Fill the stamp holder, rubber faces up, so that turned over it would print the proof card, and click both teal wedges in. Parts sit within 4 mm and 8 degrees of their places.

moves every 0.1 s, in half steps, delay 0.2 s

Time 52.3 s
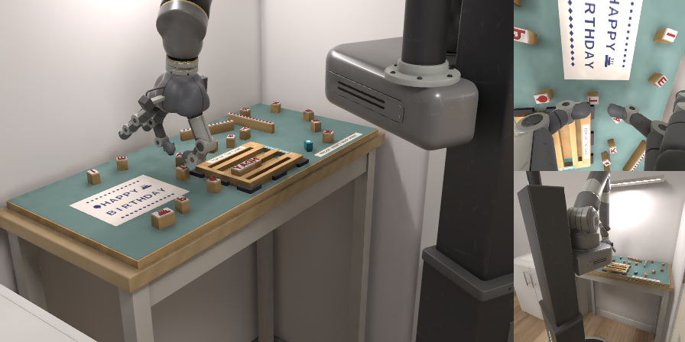C523 R457616544489599509423486563026t500474657i530625657m500523660r470624657e508459524

R500500500
hold
R502500499
R507502494
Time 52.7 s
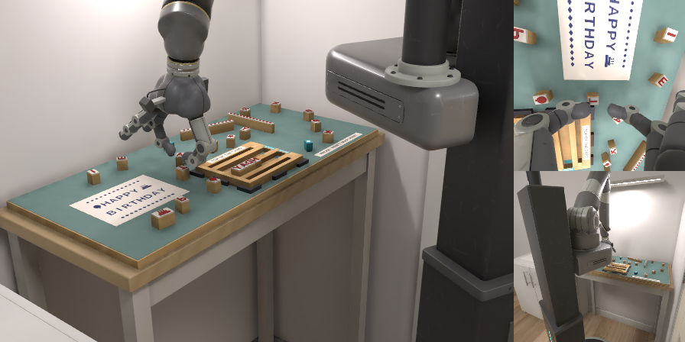C523 R457616544489599510423485563026t500474657i530625657m500523660r470624657e508459524

R512504490
R508512493
R502518499
R500520500
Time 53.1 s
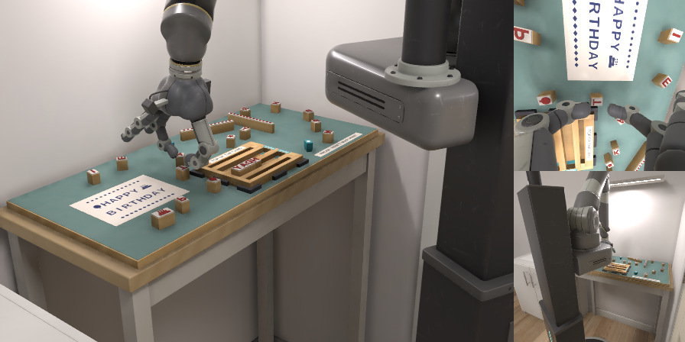C523 R459617542489599510423485563026t500474657i530625657m500523660r470624657e508459523

R500516500t500504500m500496500
R500510500t500505500m500495500
R501506502m500495500
Rt500504500m500495500
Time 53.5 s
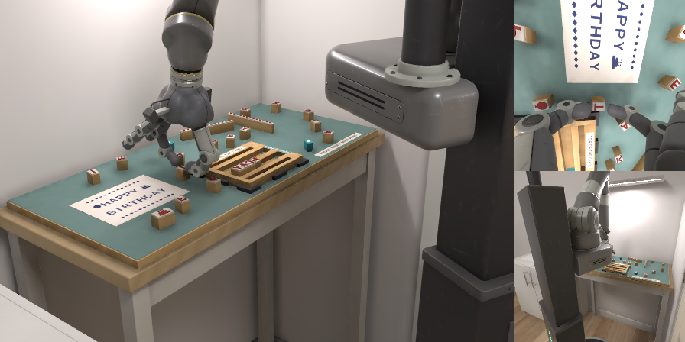C523 R459621542489599510423485563023t500476657i530625657m500522660r470624657e505462523

Rm500499500
Rt500499500i500499501m500498499r500499501
Rt500500498i500496504m500495497r500496504
Ri500493506r500494505
R500498500t500503499r500492506
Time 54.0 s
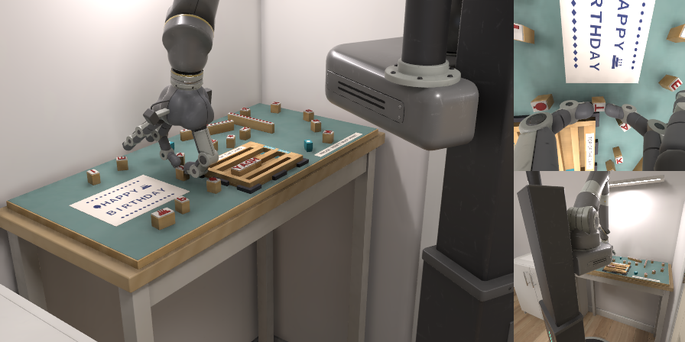C523 R459621542488599510423485563016t500479658i530625657m500519660r470624657e504462523

R500494500i500495504m500496499r500492506
R500486500i500498502r500492506
R502478499t500504499i500498501m500494498r500493505
R504466499498506501500t500505498i500497502m500492497r500492505
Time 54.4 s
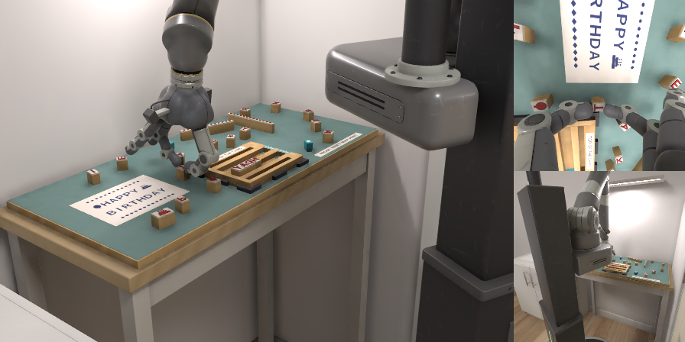C523 R459620542489599510423485563015t500479657i530614666m500517660r470615664e505461523

R506458500498516501500i500496503r500492505
R516464504500538500500i500492505r500492505
R526474505500560500500i500494504r500492505
R531486505500576500500i500497502r500491504
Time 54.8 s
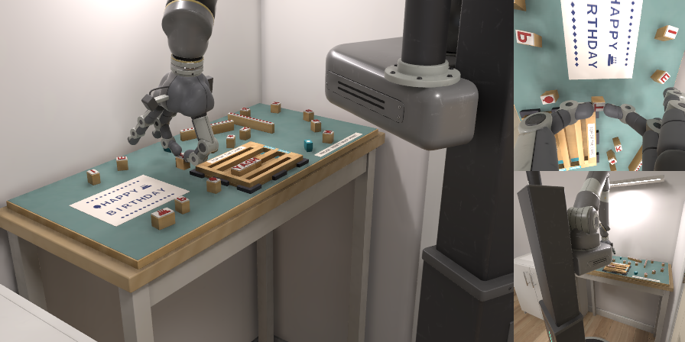C523 R460614542489599510427485567015t500479658i530612667m500517660r470607670e510457522

R533496507502582499500i500497502r500493503
R534500509502584499500
R534498509502586499500i500499501r500498501
R536500508501586498500
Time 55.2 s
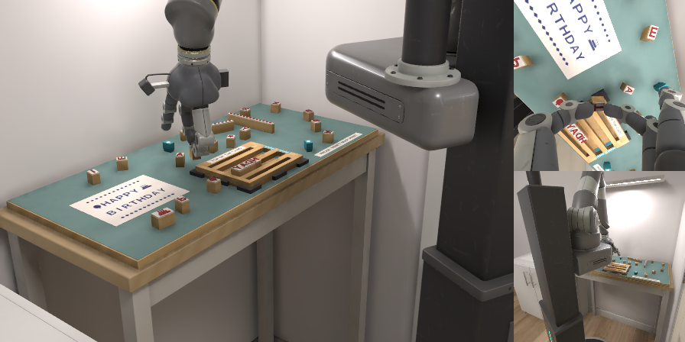C523 R467610544496599515480485597015t500479658i530605672m500517660r470596675e507453510

R536500508499586498500
R534500509500584500500i500502498e490506488
R536500510502584499500e491506492
R538500508501584498500
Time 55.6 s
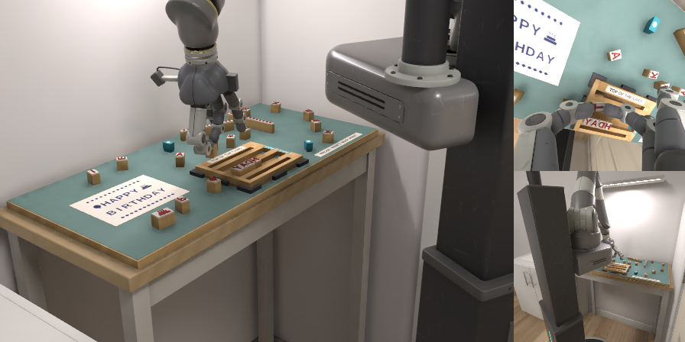C523 R474610545506599514537485592015t500479658i530605672m500517660r470595676e505454505

R536500508499584498500i500496502
R536500510500586500500i500493504
R537500512502586499500
R536500510499584498500
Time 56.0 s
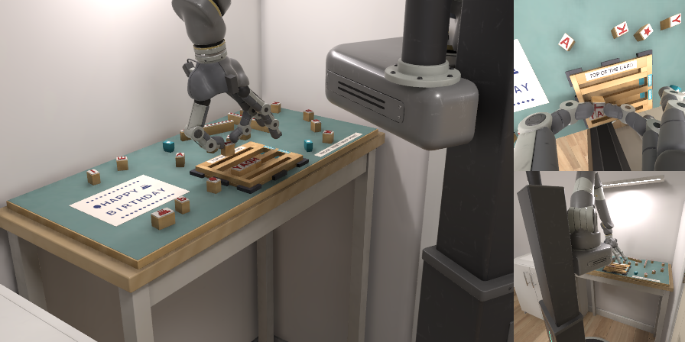C523 R482610547514599508585484550015t500479658i530606671m500517660r470595676e503455504

R536500508499582498500i500497501
R537502512499582498500
R536502510499580498500
R529504508500566500500i500497501
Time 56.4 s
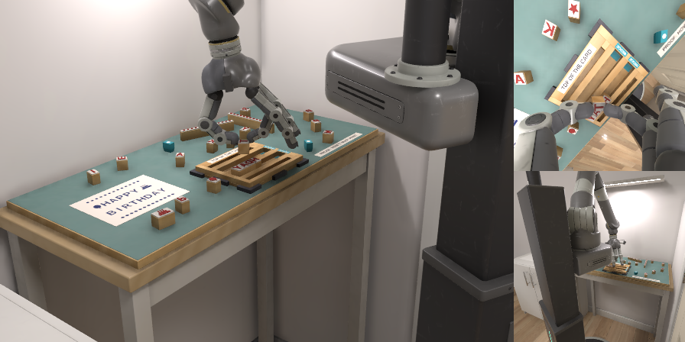C523 R491610549516599497597483480015t500479658i530599675m500517660r470595676e502457506

R522506504500546500500e503502518
R513504502499524498500
R505502503500508500500
R501502502500502500500
